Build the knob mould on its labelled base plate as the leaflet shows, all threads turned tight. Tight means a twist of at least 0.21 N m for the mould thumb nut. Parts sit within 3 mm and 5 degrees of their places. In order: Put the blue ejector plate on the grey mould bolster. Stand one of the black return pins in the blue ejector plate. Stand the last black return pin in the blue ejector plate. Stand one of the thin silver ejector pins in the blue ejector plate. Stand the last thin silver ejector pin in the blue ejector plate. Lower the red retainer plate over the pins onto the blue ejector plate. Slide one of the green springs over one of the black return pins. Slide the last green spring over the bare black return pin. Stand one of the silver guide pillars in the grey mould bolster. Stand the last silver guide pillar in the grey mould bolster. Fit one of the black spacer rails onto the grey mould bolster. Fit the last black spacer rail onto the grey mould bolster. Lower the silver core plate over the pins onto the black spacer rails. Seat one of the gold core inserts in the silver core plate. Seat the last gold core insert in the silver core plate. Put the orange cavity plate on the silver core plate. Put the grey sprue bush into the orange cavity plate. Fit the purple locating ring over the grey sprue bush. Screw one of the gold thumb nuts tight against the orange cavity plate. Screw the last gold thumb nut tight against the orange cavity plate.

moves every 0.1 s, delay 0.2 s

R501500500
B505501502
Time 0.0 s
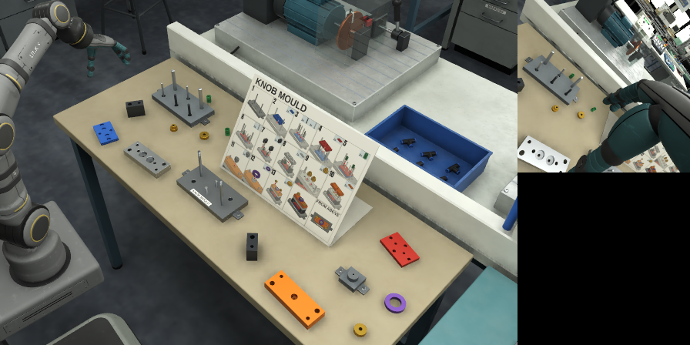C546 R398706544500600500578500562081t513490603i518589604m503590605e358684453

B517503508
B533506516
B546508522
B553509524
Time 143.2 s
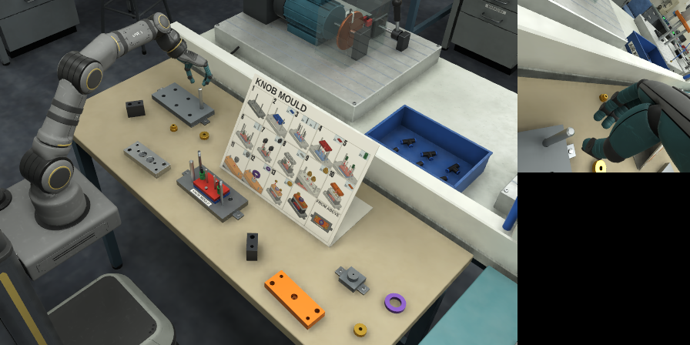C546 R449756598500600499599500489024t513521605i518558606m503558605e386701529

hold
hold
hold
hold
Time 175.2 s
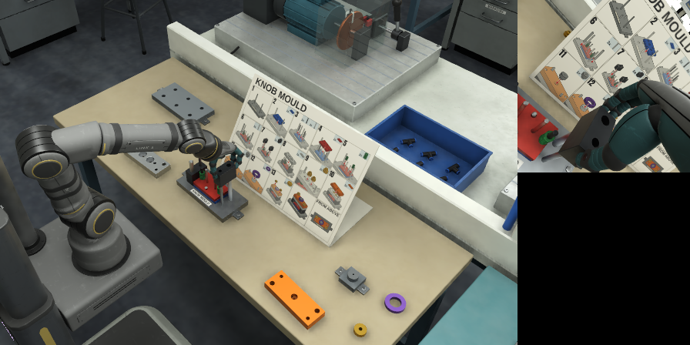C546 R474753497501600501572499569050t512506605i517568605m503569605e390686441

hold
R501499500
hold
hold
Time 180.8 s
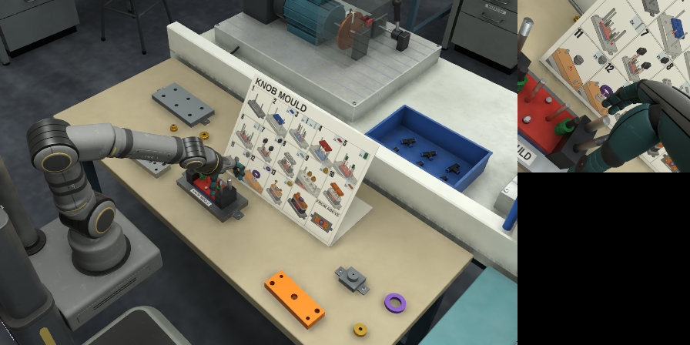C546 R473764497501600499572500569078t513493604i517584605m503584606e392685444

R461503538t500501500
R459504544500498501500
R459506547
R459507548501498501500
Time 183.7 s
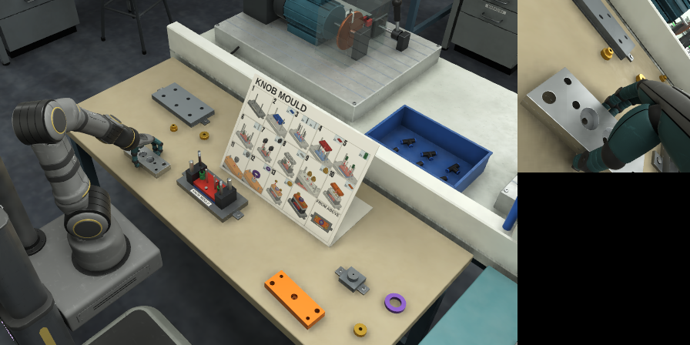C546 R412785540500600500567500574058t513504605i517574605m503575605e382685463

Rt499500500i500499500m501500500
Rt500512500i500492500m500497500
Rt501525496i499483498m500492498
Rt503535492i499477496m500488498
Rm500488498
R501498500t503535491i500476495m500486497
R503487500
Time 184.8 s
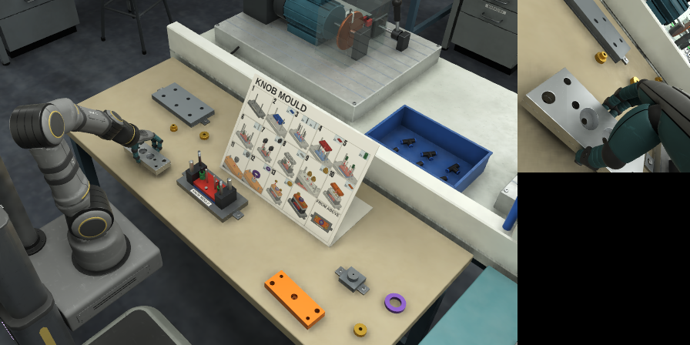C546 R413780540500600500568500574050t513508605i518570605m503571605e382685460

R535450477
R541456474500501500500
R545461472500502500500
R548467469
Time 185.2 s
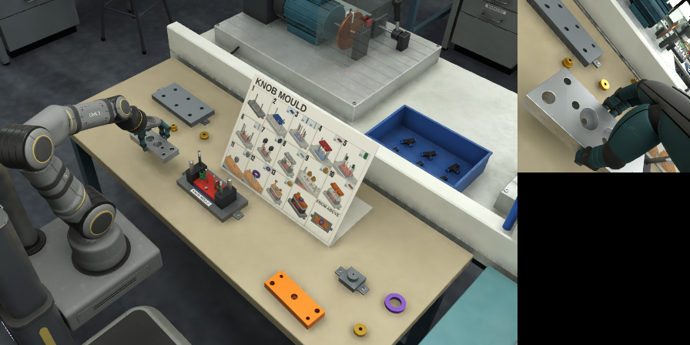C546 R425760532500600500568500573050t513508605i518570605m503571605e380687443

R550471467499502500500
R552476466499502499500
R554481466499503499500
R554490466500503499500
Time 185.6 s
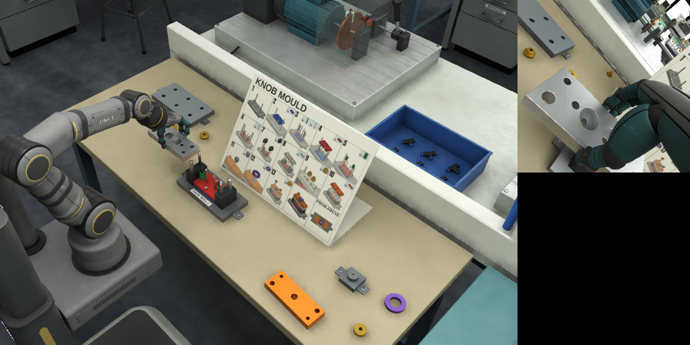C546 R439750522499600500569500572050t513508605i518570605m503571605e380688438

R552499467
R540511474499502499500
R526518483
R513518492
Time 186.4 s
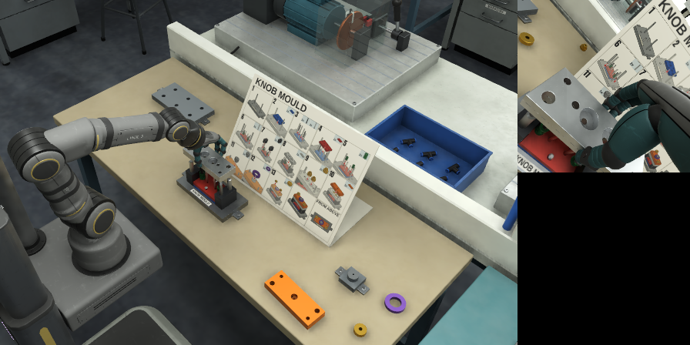C546 R463754507500600500572500570050t513508605i518570605m503571605e387686440

hold
hold
R501500500500500501500
R501501500
R501504500
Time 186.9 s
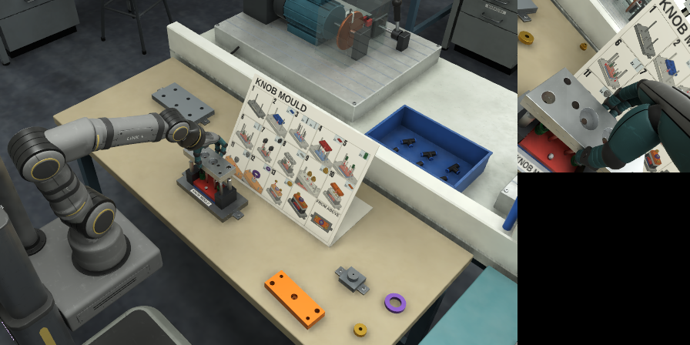C546 R463754507500600500572500570050t513508605i518570605m503571605e387686440

R501505500
R500504500
hold
hold
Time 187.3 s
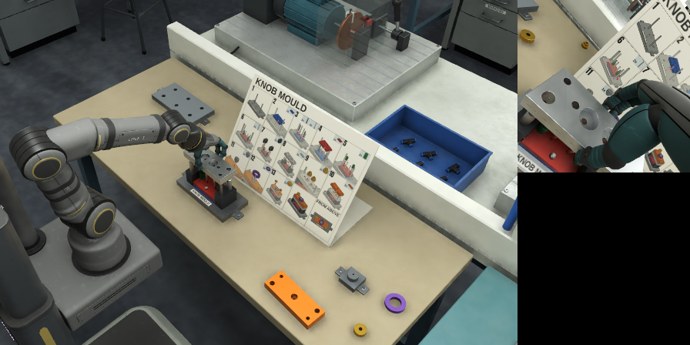C546 R463756507499600500572501570050t513508605i518570605m503571605e387686441

R501499500
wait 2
R501499500
R501500500
R501503500
R500506500
R500508500
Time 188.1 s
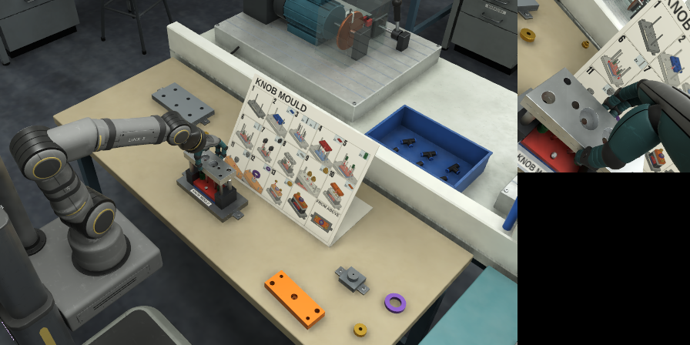C546 R463757507499600500572501570050t513508605i518570605m503571605e388686441

R500508500
R501506500
R501503500
R501501500
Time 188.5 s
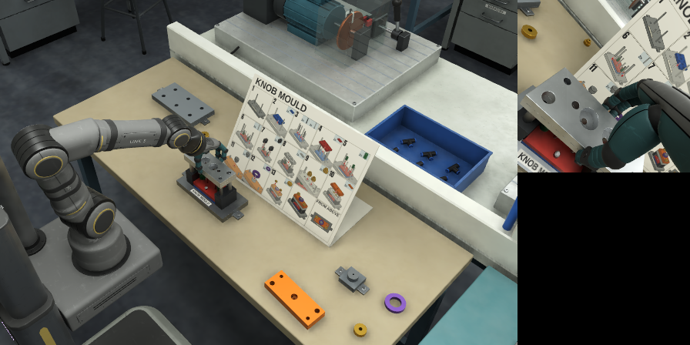C546 R463759507499600500572501570050t513508605i518570605m503571605e388686442

hold
hold
hold
hold
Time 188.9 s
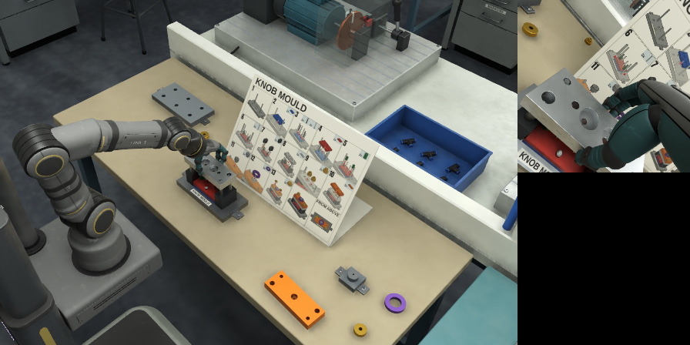C546 R463761507499600500572501570050t513508605i518570605m503571605e389686442

R501499500501499501500
R501501500
R501503500
R500505500t502535491m501487498
R500505500
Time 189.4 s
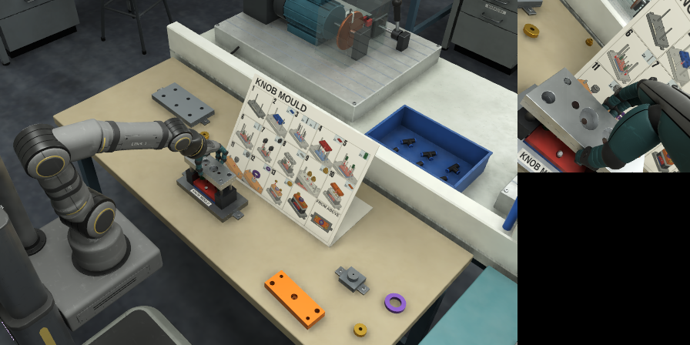C546 R463761507498600501571501570050t513508605i518570605m503571605e389686442

R500505500
R501505500
R501506500
R501506500
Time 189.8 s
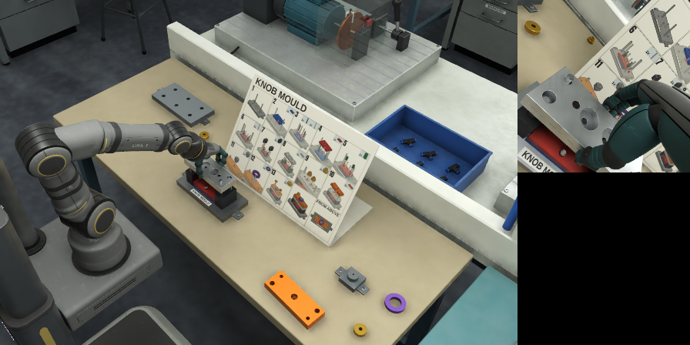C546 R463763507498600501571501570050t513508605i518570605m504571605e390685442

R501506500
R501505500
R500505500
R500505500
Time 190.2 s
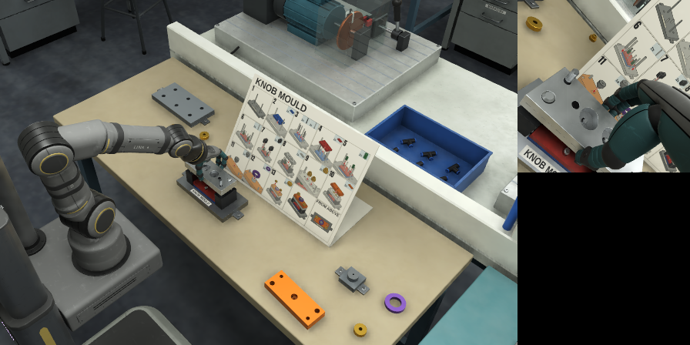C546 R463766507498600500571501570050t513508605i518570605m504571605e391685444

R500506500
R501506500
R501504500
hold
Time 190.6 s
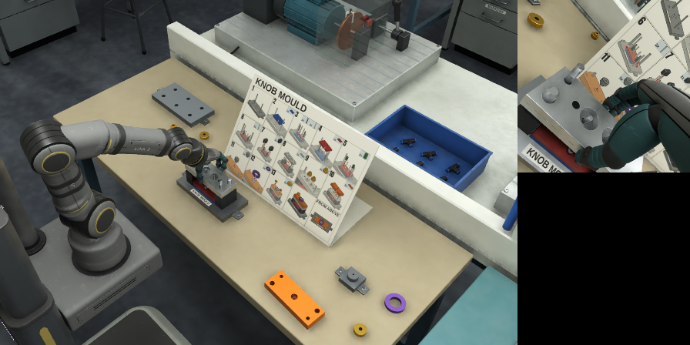C546 R463769507498600501571501570050t513508605i518570605m504571605e392685444

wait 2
R500500500t501518498i499488499m500493499
Rt500501500i500499500m500499500
R501499500t500499500i500501500m500501500
R501498500t500499500i500502500m500502500
Rt500499500i500502500m500502500
R500497500t500498500i500503500m500503500
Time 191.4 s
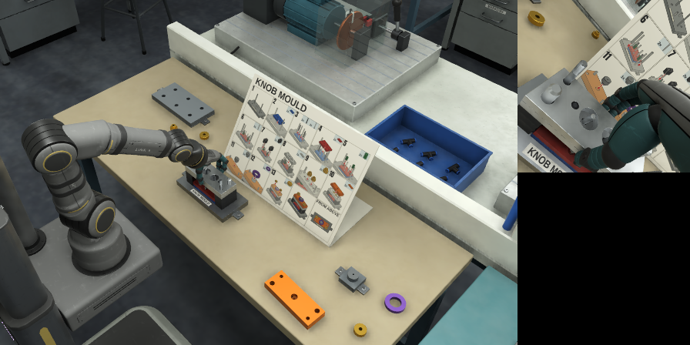C546 R463769507499600501571501570053t513506605i518571605m504572605e392685445

R500495500t500491499i500507500m500508500
R501492500t500493499m500506500
R501489500t499496500i500503500m500503500
R501487500t499501500
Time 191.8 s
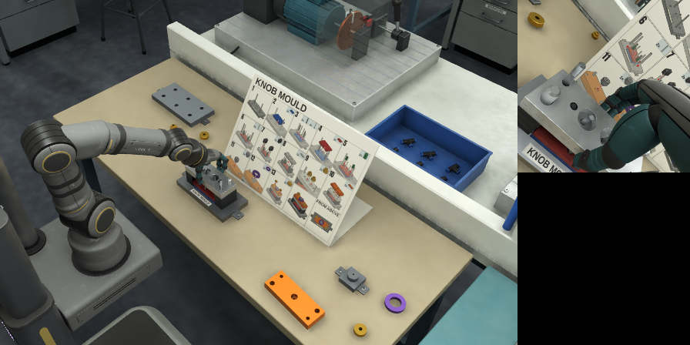C546 R463768507498600501571501570064t513501605i518577605m504577606e391685444

R500490500
hold
hold
hold
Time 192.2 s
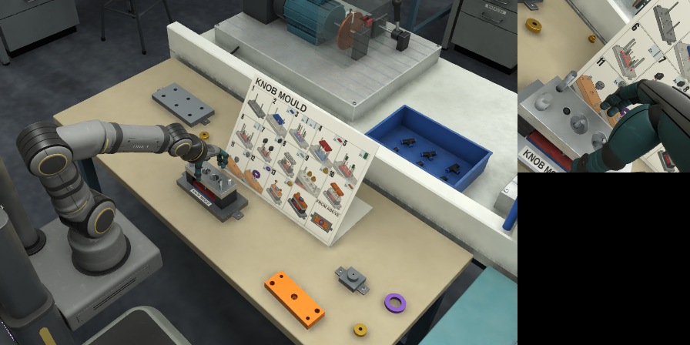C546 R463764507498600501571501570066t513500604i518578605m504579606e390685443

R498490508t500503500i500497500m500498500
R493481517t500509500i500491500m500492500
R485480533t500513500i500488500m500488500
R478487546500501499500t500512500i500488500m500488500
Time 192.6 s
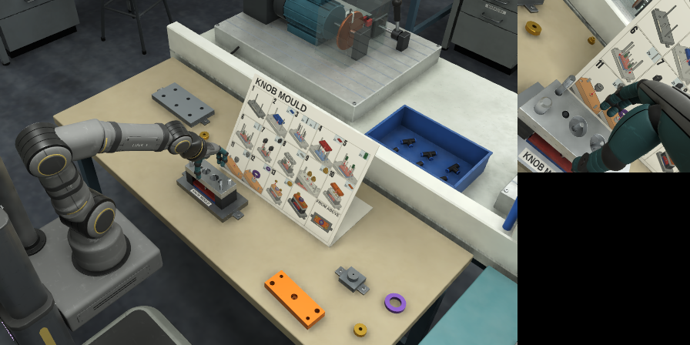C546 R462762509499600501571501570063t513501604i518577605m504578606e390685443

R473496556t500511500i500488500m500488500
R471502559t500504500i500495500m500495500
R471508559t501508499i500495499m500497499
R471511558t500499500i500498500m500498500
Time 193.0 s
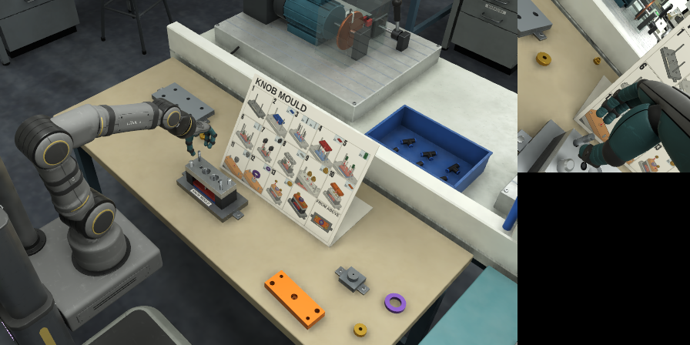C546 R454758525500600500572500570035t513515604i518562605m504563606e389685448

R472514558t500503500i500497500m500495500
R472516557t500503500
R472518557t501512498i500493499m500496499
R472520556t500501500i500499500m499499500
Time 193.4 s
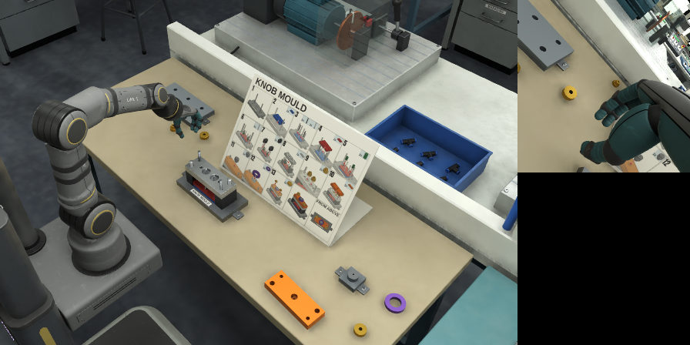C546 R442763549500600500572501570028t513518604i518559605m504559605e396684463

R473522555t500505499i500496499m500498499
R475525552t499497501i500502500m500501500
R479526543500500499500
R485525531i500503501
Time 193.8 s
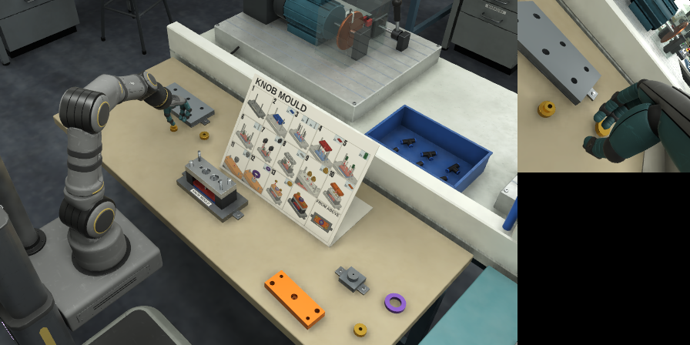C546 R432771569499600500572501570020t513524604i518555604m504557605e404688479

R493519516
R498513506501500500500t500499500
hold
R501502499
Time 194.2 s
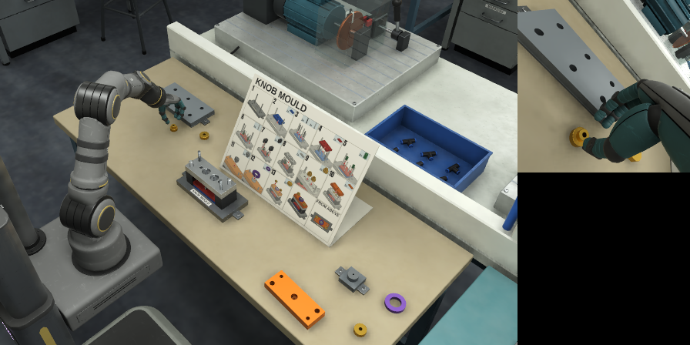C546 R428778577500600500572500570024t513522604i518558605m504558605e405693489

hold
hold
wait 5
R501503499
R501507499
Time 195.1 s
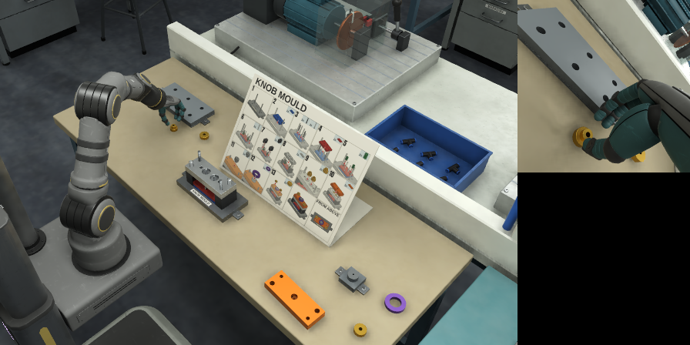C546 R428779577500600500572500570024t513521604i518558605m504558605e405693489

R501510499
R501509499
R501508499
R501507500
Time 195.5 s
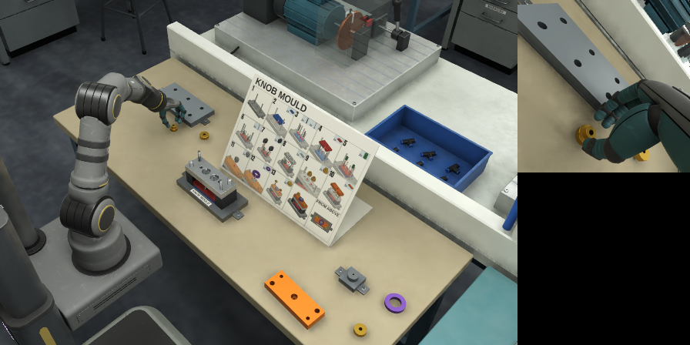C546 R428782577500600500572500570024t513521604i518558605m504558605e405694490

hold
hold
hold
Rt500505500i500497500m500497500
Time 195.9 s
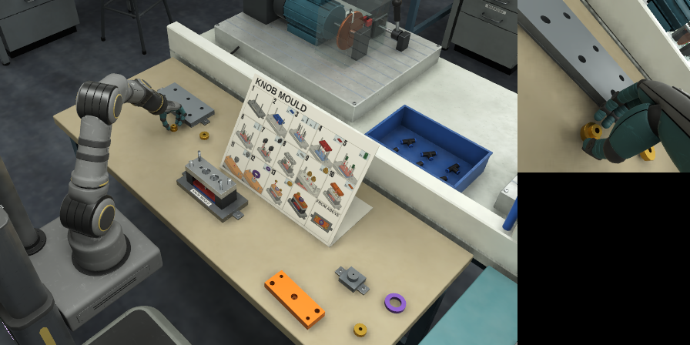C546 R428784577500600500572500570024t513521604i518558605m504558605e405694491

Rt500504501m499497501
hold
Rt500505500i501497500m500497500
Rt501506499m500497500
Ri500497500
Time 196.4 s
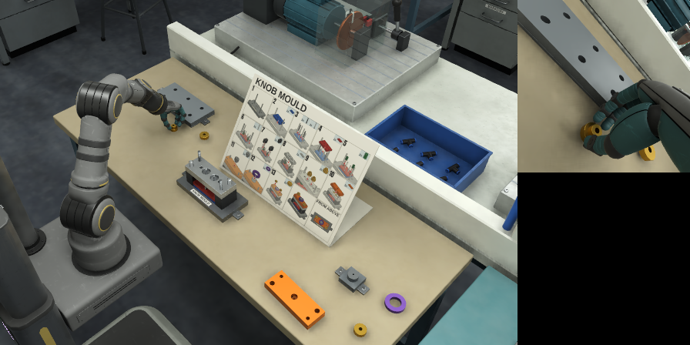C546 R428784577500600500572500570017t513525605i518555605m503555606e405694491

Ri500497500m500497500
Rt500504499m500497500
R500500499t500506499i500497500
Ri499497500m500497500
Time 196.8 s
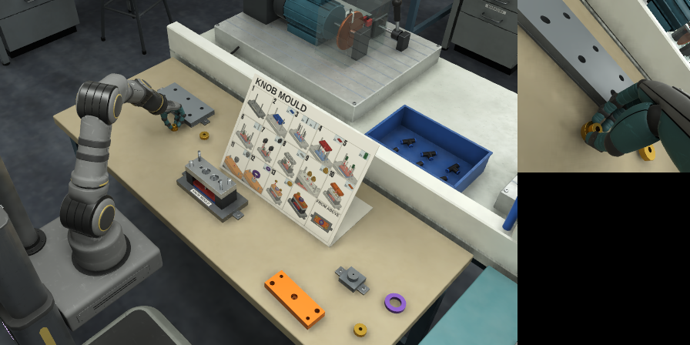C546 R428784577500600500572500570011t513529604i519552606m503553606e405694491

Rt499505499m500497500
Rt499506499
hold
R501499499
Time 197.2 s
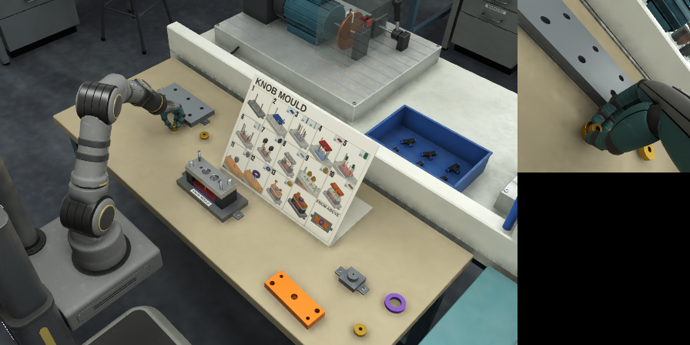C546 R428783577500600500572500570010t513530605i518552606m503553607e405694491

R503489496
R505477492
R512465481t499500499
R518460470t499499500m500498500
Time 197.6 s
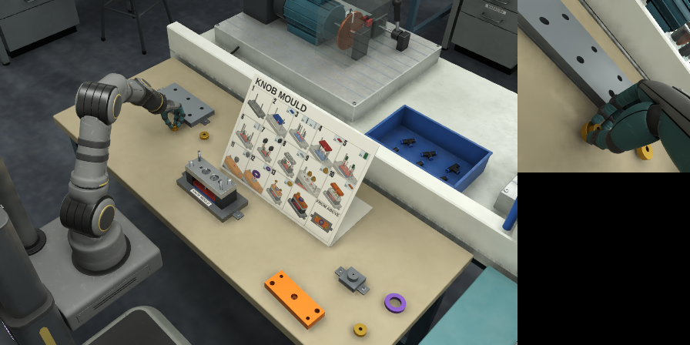C546 R428781577500600500572500570009t512531605i518552606m503553607e405694490

R526461461t499497500
R530465457
R535470455t499500499
R537473454t500502499i499498500m500498500
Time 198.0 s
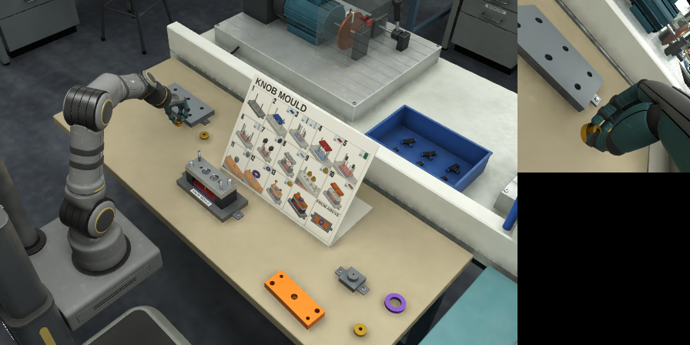C546 R436767564500600501572500570011t511528605i518550606m503552607e402686474

R538476453t500503499
R537479453
R530484459
R518491475t500501500
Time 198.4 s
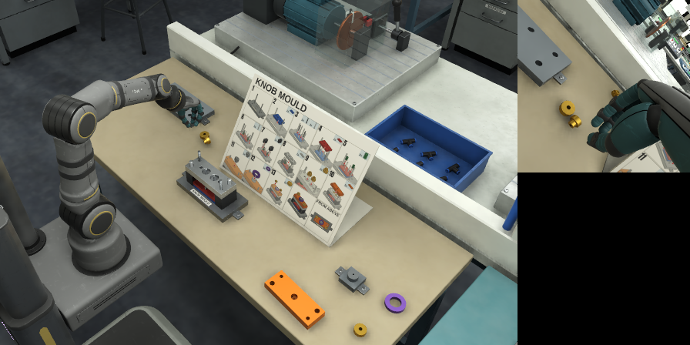C546 R449757547500600501572500570007t511530604i517549606m503550607e396684462

hold
hold
hold
hold
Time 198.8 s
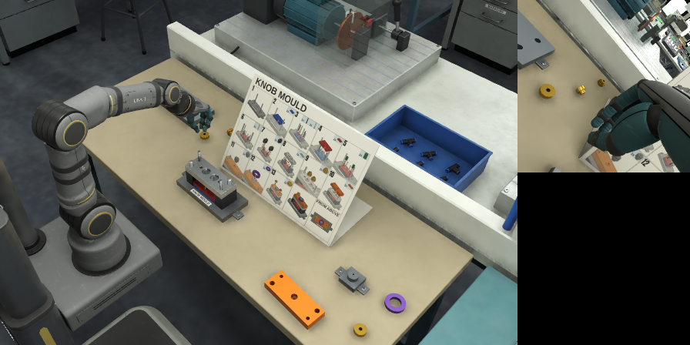C546 R454755541500600500572500570006t511531604i517548606m503550607e394684459

hold
hold
hold
hold
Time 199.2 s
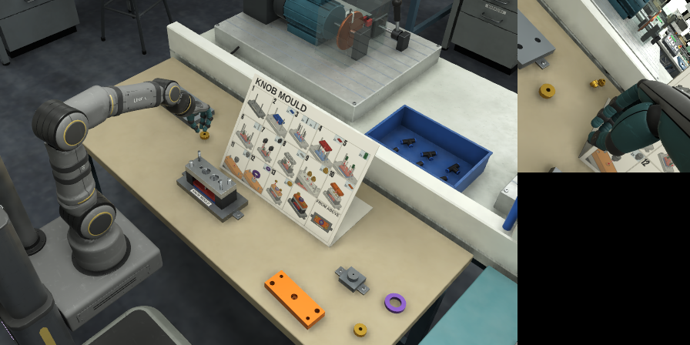C546 R454755541500600500572500570006t511531604i517548606m503550607e394684459

hold
R509501506500503500500t501498501i501501500m501500498
R518503514500506500500t501492501i501507500m501506498
R529508524500511500500t501490500i501509499m501508498
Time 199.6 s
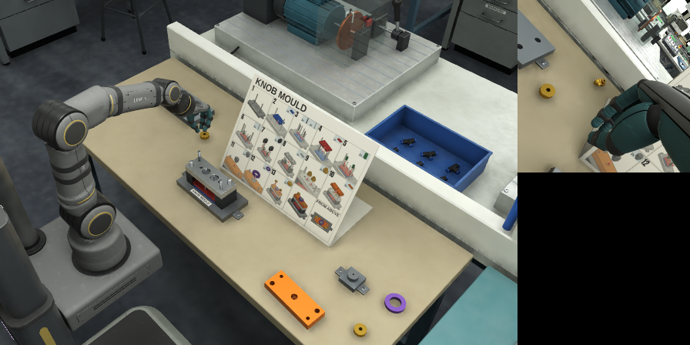C546 R454755541500600500572500569006t511531604i517548606m503549607e395684460

R535512531500513500500
R539516535500515500500m500504500
R541518536501516500500i500502500
R542521535501516499500
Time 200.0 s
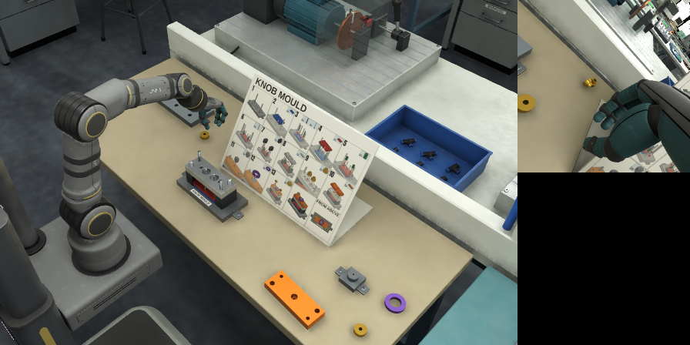C546 R466759551499600499582501558023t512522604i518557605m504557605e406686472

R541522534501515499500
R539525534500515499500
R536527531500514499500
R529527525500511499500
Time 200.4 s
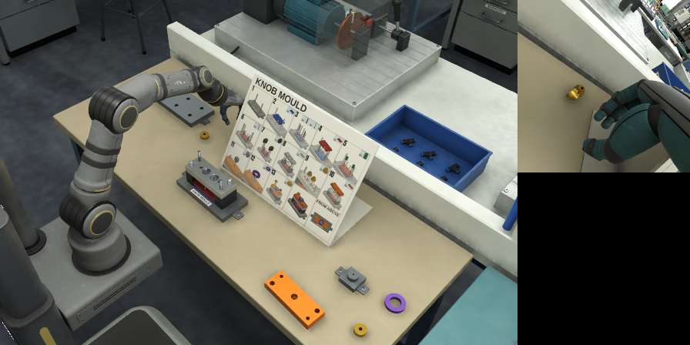C546 R479766562499600500590501543024t512521604i518558605m504557605e415693483

R519525517501507499500
R511518508501504499500
R504512503
hold
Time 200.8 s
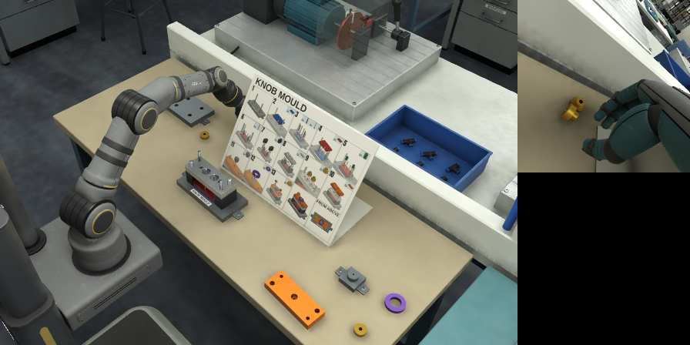C546 R488776571499600500595501530024t512521604i518558605m504557605e423706497

hold
hold
hold
R501507499
R502514499
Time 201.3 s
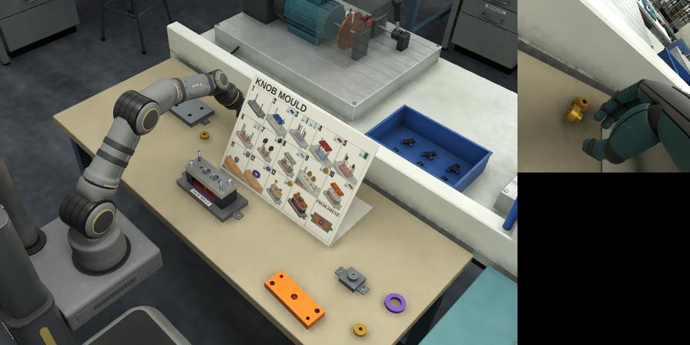C546 R489778571500600500595500530024t512521604i518558605m504557605e423707498

R501518499
R500515500
R500511501
R500507502
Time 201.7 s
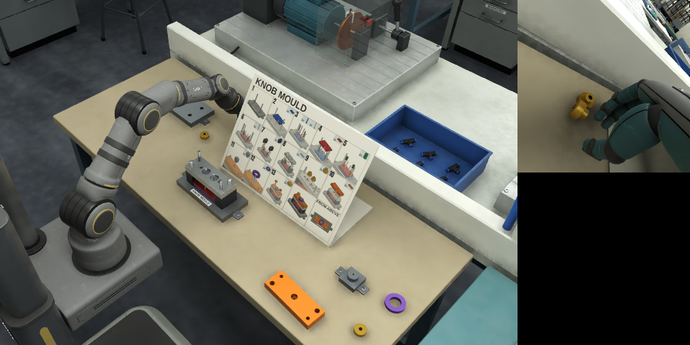C546 R489782571500600500595500530024t512521604i518558605m504557605e424708499

R500503503
R499500503
R498498503
R498497503
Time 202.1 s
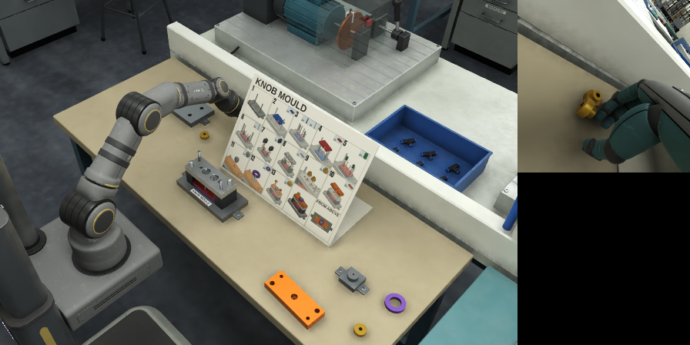C546 R489785572500600500595500530024t512521604i518558605m504557605e424710500

R499496503
R499495503
R499495504
R498495504
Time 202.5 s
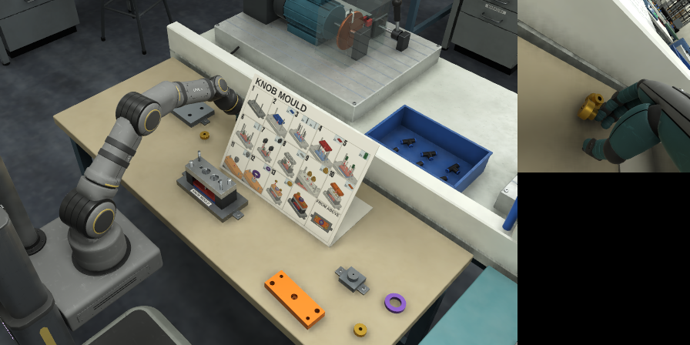C546 R488784573500600500595500530024t512521604i518558605m504557605e424710501

R498495505
R497495506
R497495506
R497495506
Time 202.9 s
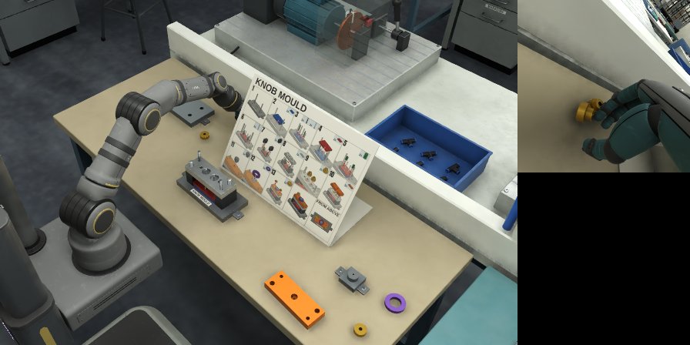C546 R487782575500600500595500530024t512521604i518558605m504557605e424711501

R498492505
R500490504
R509490505500497500500
R519493506500493500500
